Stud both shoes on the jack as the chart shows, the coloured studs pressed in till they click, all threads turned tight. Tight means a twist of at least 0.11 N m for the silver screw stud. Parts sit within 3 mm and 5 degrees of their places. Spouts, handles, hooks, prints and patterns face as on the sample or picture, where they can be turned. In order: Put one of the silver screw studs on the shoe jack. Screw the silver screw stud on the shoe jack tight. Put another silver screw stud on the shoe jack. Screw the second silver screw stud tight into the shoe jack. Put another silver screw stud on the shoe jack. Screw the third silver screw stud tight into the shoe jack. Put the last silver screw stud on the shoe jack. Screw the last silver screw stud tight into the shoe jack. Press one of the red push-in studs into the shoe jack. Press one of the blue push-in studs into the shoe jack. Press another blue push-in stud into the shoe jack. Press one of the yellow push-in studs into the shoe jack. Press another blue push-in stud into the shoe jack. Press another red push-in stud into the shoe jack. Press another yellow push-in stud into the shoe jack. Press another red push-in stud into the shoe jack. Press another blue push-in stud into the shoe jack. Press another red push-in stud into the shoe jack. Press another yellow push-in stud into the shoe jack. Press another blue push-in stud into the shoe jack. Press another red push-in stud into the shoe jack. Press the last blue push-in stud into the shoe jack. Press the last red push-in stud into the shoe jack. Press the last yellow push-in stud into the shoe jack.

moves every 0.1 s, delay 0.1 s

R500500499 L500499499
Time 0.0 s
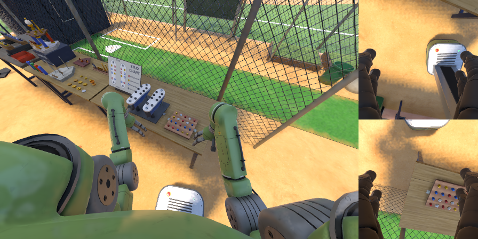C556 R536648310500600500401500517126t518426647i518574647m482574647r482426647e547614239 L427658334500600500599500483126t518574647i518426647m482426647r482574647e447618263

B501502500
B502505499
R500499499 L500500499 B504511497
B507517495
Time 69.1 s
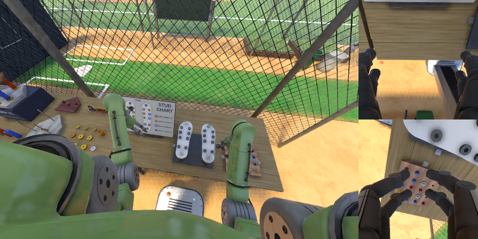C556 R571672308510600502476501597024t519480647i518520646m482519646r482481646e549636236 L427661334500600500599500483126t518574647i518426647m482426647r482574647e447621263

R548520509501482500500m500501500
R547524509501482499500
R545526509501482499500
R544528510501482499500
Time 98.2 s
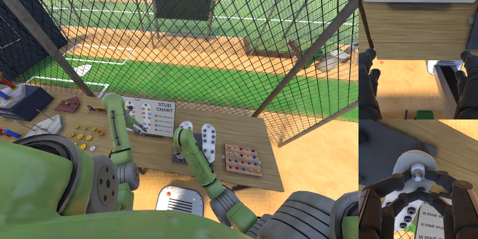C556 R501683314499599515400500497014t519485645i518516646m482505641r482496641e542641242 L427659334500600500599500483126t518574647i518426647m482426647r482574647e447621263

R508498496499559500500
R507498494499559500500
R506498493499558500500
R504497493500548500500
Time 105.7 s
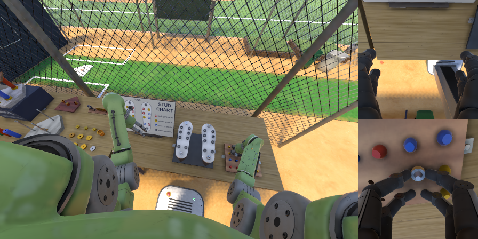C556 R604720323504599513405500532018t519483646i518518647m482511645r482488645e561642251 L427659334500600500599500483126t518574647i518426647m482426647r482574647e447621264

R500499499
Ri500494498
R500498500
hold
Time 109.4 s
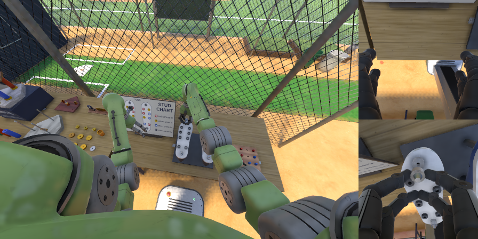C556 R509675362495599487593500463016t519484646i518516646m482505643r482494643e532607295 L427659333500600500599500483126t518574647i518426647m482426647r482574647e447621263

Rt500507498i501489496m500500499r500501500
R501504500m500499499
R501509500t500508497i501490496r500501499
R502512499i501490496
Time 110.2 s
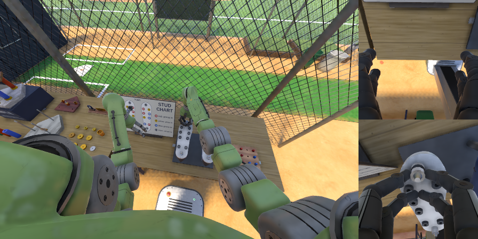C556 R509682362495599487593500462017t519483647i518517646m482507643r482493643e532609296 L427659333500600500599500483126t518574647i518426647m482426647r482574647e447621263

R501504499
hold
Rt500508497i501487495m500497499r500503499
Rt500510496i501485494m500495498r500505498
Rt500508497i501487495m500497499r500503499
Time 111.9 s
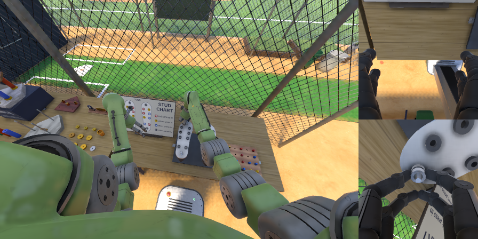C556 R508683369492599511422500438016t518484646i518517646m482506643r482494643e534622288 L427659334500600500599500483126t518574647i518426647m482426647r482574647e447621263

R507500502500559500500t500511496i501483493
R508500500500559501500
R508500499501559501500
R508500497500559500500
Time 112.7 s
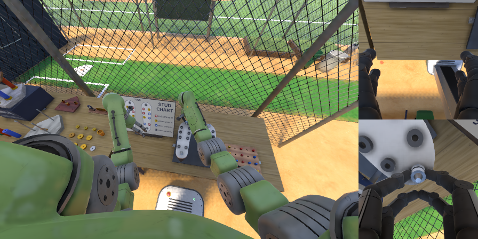C556 R514683368512599507452500588016t518484646i518517646m482506643r482494643e530620290 L427659334500600500599500483126t518574647i518426647m482426647r482574647e447621263

R503500492500555500500t500499500i500501500m500501500r500499500
R502500494500536500500t500499500i500501500m500501500r500499500
Rt500498500i500502500m500502500r500498500
R501499499500502500500t500498500i500502500m500502500r500498500
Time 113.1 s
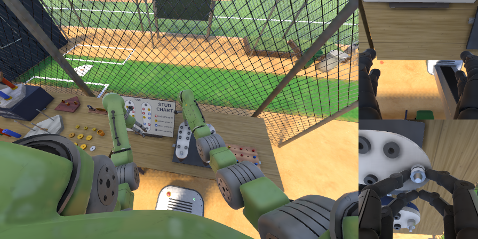C556 R515683366514599499503500600021t518481647i518519646m482507643r482492643e530618292 L427659333500600500599500483126t518574647i518426647m482426647r482574647e447621263

Rt500496500i500505500m500507501r500493501
Ri500504500m500511502r500490502
Rt500498500i500502500m500511502r500490502
R500499499500496500500m500508502r500493502
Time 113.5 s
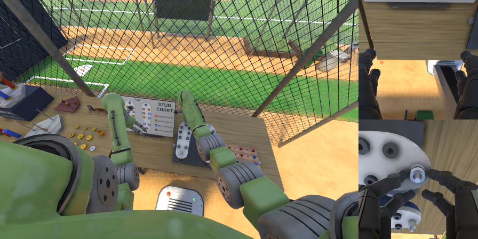C556 R515683366514599499503500600028t518478647i518523646m482515645r482485645e530618292 L427659333500600500599500483126t518574647i518426647m482426647r482574647e447621263

R500499502500475500500r500495501
R499499505500452500500m500503501r500497501
R498499505500442500500
R497499505501440500500
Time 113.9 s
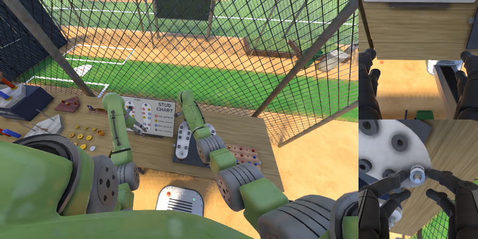C556 R514683368512599507448501586029t518478647i518523646m482521646r482479646e530620290 L427659333500600500599500483126t518574647i518426647m482426647r482574647e447621263

R495499504500439501500
R494499502500439500500
R493499501500439500500
R493499499500439500500
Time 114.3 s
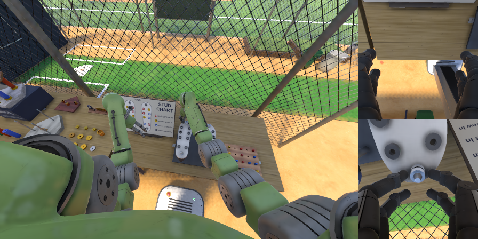C556 R511683370504599513403500524029t518478647i518523646m482522646r482478646e532622288 L427659334500600500599500483126t518574647i518426647m482426647r482574647e447621263

R493498498500439500500
R494499496500439500500
R495498494500440501500
R496498493500440501500
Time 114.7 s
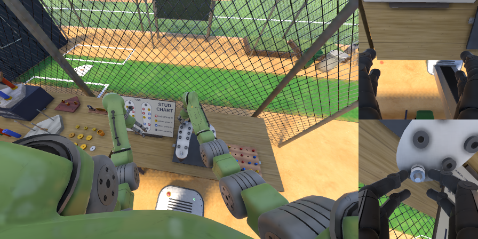C556 R508683369492599511421500439029t518478647i518523646m482522646r482478646e533622288 L427659333500600500599500483126t518574647i518426647m482426647r482574647e447621263

R497498492500439500500
R498498492500439500500
R500498492501439500500
R502499491500439500500
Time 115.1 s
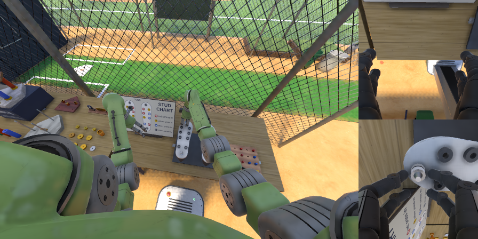C556 R506682365486599499510500400029t518478647i518523646m482522646r482478646e534617291 L427659333500600500599500483126t518574647i518426647m482426647r482574647e447621263

R504498491500439500500
R505497492500439501500
R506498493500439500500e496481510 Le500501501
R507498495500439500500
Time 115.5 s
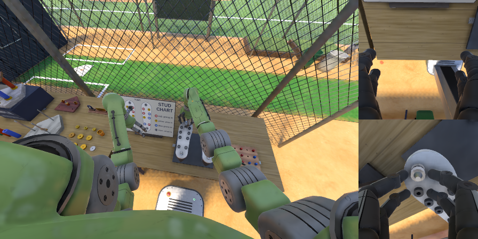C556 R508682362492599488584500446029t518478647i518523646m482522646r482478646e532611295 L427660333500600500599500483126t518574647i518426647m482426647r482574647e447622263

R508498497500439500500
R509499497500439500500t500503500i500498500m500498500r500502500
R509499499500439500500t500505500i500492500m500495500r500504500
R508499501500443500500t500505500i500496500r500504500
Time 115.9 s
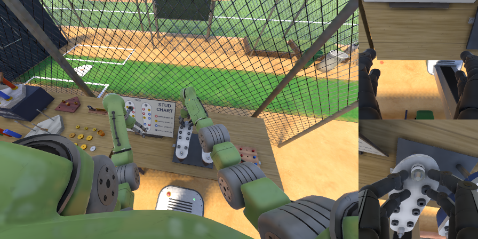C556 R512682362503599486598500521026t518479647i518522646m482521646r482479646e531607297 L427660333500600500599500483126t518574647i518426647m482426647r482574647e447622263

R505499501500464500500t500505500i500495500m500495500r500504500
Rt500501500i500495500m500495500r500504500
Ri500499500r500504500
Rt500506498i500493497m500494498r500505498
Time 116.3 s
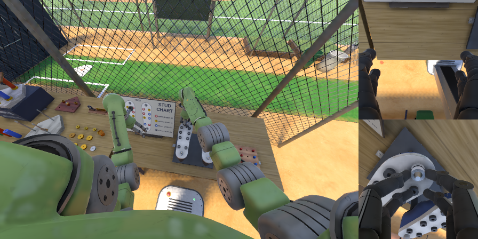C556 R513682363509599489580500560019t518482647i518518647m482514647r482485646e529605297 L427660333500600500599500483126t518574647i518426647m482426647r482574647e447622263

Rt500516494i500481492m500484493r500516493
Rt500523489i500471485m500474485r500526486
R499499497501513500500t500524488i500469483m500476486r500524486
R497499496501536500500t500524488i500468483
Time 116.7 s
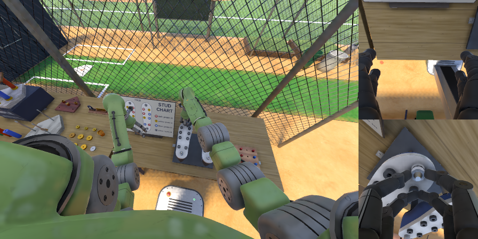C556 R513683362508599488581500558016t518484646i518516646m482505642r482494642e529605297 L427660333500600500599500483126t518574647i518426647m482426647r482574647e447622263

R495499497500554501500t500523489m500480489r500520489
R493498498500560501500
R493498499500560500500
R494499501500560500500
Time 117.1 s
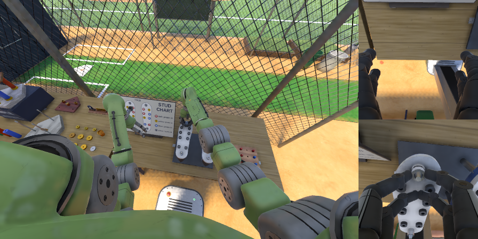C556 R509683362497599486597500474015t518485646i518516646m482505642r482494642e531609296 L427660333500600500599500483126t518574647i518426647m482426647r482574647e447622263

R494499502500560500500
R495498504500560500500
R496499505500560500500
R498499506501560500500
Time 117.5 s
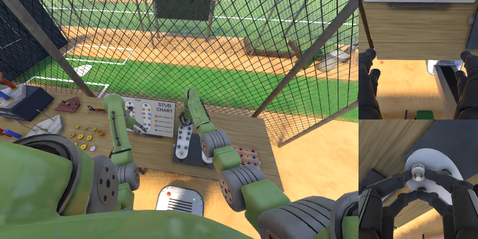C556 R507683364488599494541499409015t518485646i518517646m482505642r482494642e533615293 L427660333500600500599500483126t518574647i518426647m482426647r482574647e447622263

R499498506501560500500
R501498506500561500500
R503499506500561500500
R504499506500560500500
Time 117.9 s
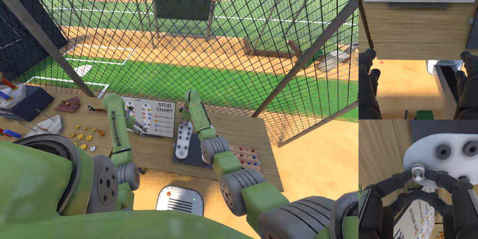C556 R507683367487599505465500406015t518485646i518516646m482505642r482494642e534620290 L427660333500600500599500483126t518574647i518426647m482426647r482574647e447622263

R505498504500560500500
R507498503500560500500
R507499502500560500500
R508498501500561500500
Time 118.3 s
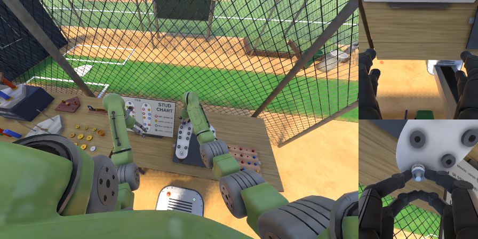C556 R509683370495599513405500467015t518485646i518516646m482505642r482494642e533623287 L427660333500600500599500483126t518574647i518426647m482426647r482574647e447622263

R508498499500561500500
R508498497500560500500
R507498496500560500500
R506498494500560500500
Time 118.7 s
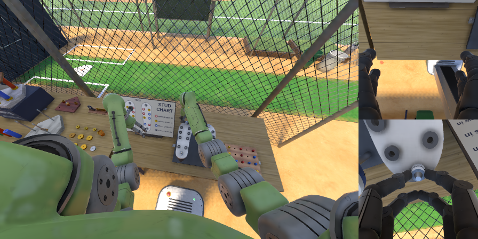C556 R513683369507599512415500553015t518484646i518516646m482505642r482494642e532622288 L427660334500600500599500483126t518574647i518426647m482426647r482574647e447622263

R505498493500561500500t500512495i500483493m500490495r500511495
R504498492500561500500t500501500i500500501m500499500r500501500
R503498493500547500500t500499500i500501500m500501500r500499500
R502499496500523500500t500499500i500502500m500501500r500499500
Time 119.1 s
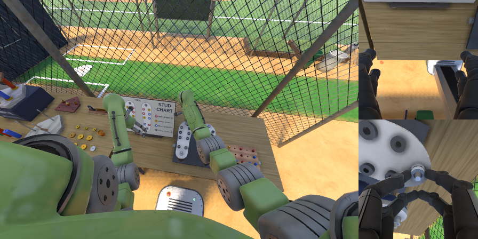C556 R515683366514599502492500600019t518482647i518517647m482506643r482493643e530619291 L427660333500600500599500483126t518574647i518426647m482426647r482574647e447622263

Rt500499499i500502499m500501499r500498499
Rt500499499i500502499m500502499
R501499499500500500500t500496500i500504500m500510502r500492502
Rt501496500m500512503r500490503
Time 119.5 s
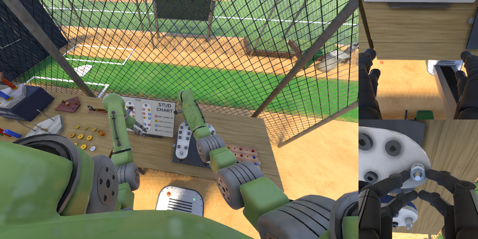C556 R515683366514599501497500600022t518480646i518519646m482508642r482491642e530619292 L427660333500600500599500483126t518574647i518426647m482426647r482574647e447622263

Rt501498500i500502500m500511503r500490503
R500499500500487500500i500501500m500507502r500493502
R499499503500463500500m500504501
R498499504500445500500r500497501
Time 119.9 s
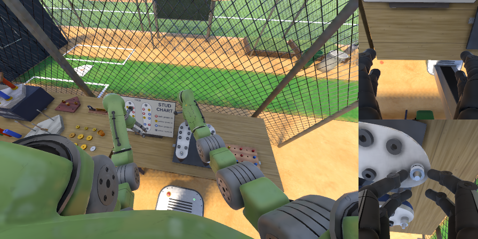C556 R515683367514599502483500599028t519478646i518522646m482520646r482480646e530619292 L427660333500600500599500483126t518574647i518426647m482426647r482574647e447622263

R497500504500440500500
R496499504500440500500
R495499503500439500500
R494499502500439500500
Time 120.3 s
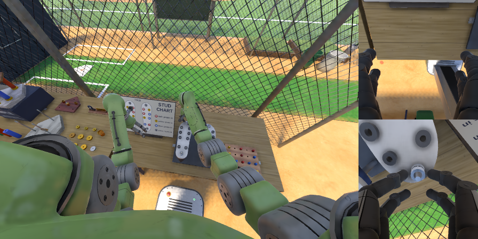C556 R512683370506599512408500539028t519478646i518522646m482521646r482478646e531622288 L427660333500600500599500483126t518574647i518426647m482426647r482574647e447622263

R493500500500439500500
R493500498500439500500
R493499496500439501500m500501500
R494499495500440501500
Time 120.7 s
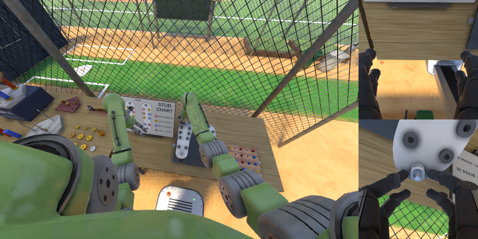C556 R508683369493599512412500452028t519478646i518522646m482521646r482478646e533622287 L427660333500600500599500483126t518574647i518426647m482426647r482574647e447622263

R495499494500439500500
R497499492501439500500
R498499491500439500500
R500500491500439500500
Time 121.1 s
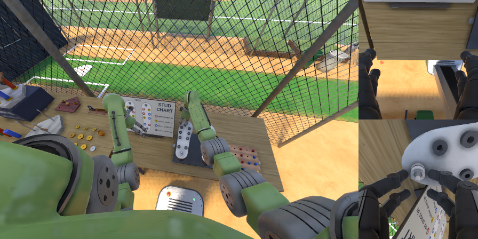C556 R507683367487599504471500404028t519478646i518522646m482522646r482478646e534620289 L427660333500600500599500483126t518574647i518426647m482426647r482574647e447622263

R502499491500439500500
R504499492500439501500
R504499492500439501500
R506499493500439500500
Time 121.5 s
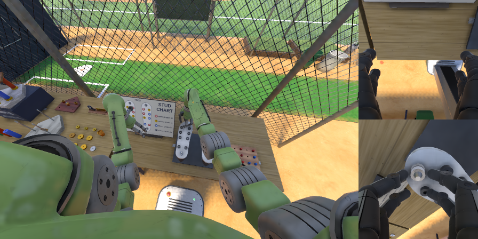C556 R507683363489599491566500425028t519478646i518522646m482522646r482478646e533613294 L427660333500600500599500483126t518574647i518426647m482426647r482574647e447622263

R507499494500440500500
R508499496501439500500
R508499498501439500500
R509499499500439500500t500505500i500495500m500496500r500505500
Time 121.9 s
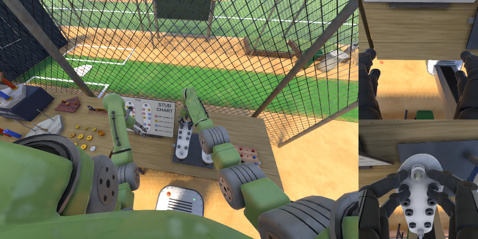C556 R510683362499599486600500494028t519478646i518522646m482522646r482478646e531609296 L427660333500600500599500483126t518574647i518426647m482426647r482574647e447622263

R509498501500439500500i500491500m500491500
R507499501500453500500t500505500i500496500m500496500
R503500499500476500500t499500500i500496500m500496500r500505500
Rt500504499i500495499m500496499r500505499
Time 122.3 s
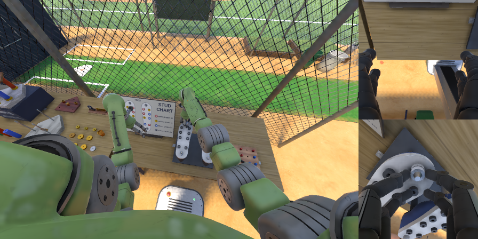C556 R513683363509599489577500563020t519482647i518518647m482516646r482483646e530606296 L427660333500600500599500483126t518574647i518426647m482426647r482574647e447622263

Rt500512495i500482492m500484493r500516493
Rt500520491i500471486m500474487r500525487
R499499498500514500500t500522490i500468483m500475486r500525486
R496498497500538500500t500522490i500468483m500480489r500520489e502496505 Le500501501
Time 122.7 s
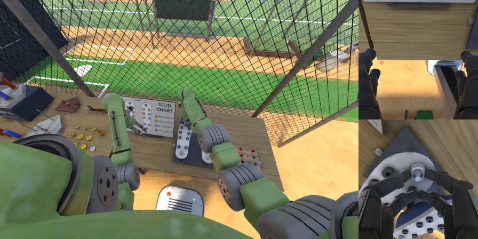C556 R513683362509599489577500563016t518484646i518516646m482505642r482494642e529606296 L427660333500600500599500483126t518574647i518426647m482426647r482574647e447622263

R494498496500554500500
R493499498500560500500i500468483
R493498500500561500500
R493498501501561500500
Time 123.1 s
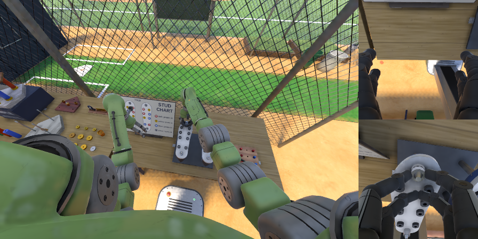C556 R510683362499599486600500490015t518484646i518516646m482505642r482495642e531607297 L427660333500600500598500483126t518574647i518426647m482426647r482574647e447622263

R494499502501561500500
R495498504500561500500
R496499505500561500500
R498499506501561500500
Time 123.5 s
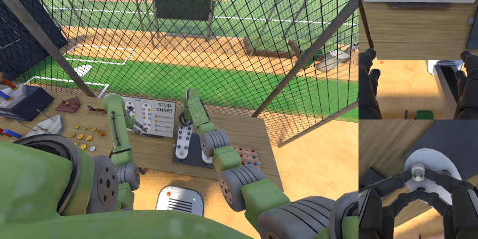C556 R507683364488599493545499410015t518484646i518516646m482505642r482495642e533615293 L427660333500600500599500483126t518574647i518426647m482426647r482574647e447622263

R500498506501561500500
R501498506500561500500
R503499506500560500500
R505499506500560500500
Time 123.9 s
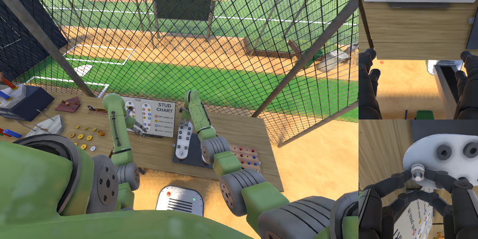C556 R507683367487599504468500405015t518484646i518516646m482505642r482495642e534619290 L427660333500600500599500483126t518574647i518426647m482426647r482574647e447622263

R506498504500561500500
R507498503500561500500
R508499502500561500500
R508498500500561500500
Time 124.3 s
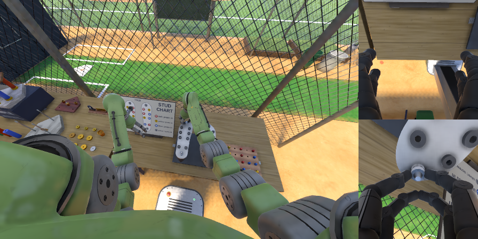C556 R509683370495599513406500465015t518484646i518516646m482505642r482495642e533622287 L427660333500600500599500483126t518574647i518426647m482426647r482574647e447622263

R508498498500561500500
R508499496500561500500
R507498495500561500500
R506498493500561500500
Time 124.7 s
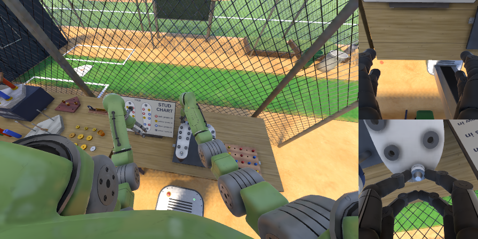C556 R513683369507599512415500552015t518484646i518516646m482505642r482495642e531622287 L427660333500600500599500483126t518574647i518426647m482426647r482574647e447622263

R505498492500561500500t500511495i500483493m500490495r500510495
R504498491500561500500t500501500i500499500m500499500r500501500
R502498493500548500500t500499500i500501500m500501500r500499500
R501499496500524500500t500499500i500501500m500501500r500499500
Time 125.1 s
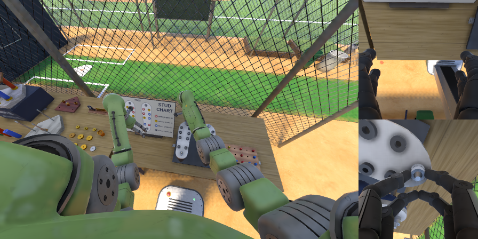C556 R515683366514599502486500599018t518483647i518517647m482506643r482493643e530620291 L427660333500600500599500483126t518574647i518426647m482426647r482574647e447622263

Rt500499499i500502499m500502499r500498499
Rt500498500i500502500m500502500r500498500
Rt500497500i500504500m500503500r500497500
Ri500502500
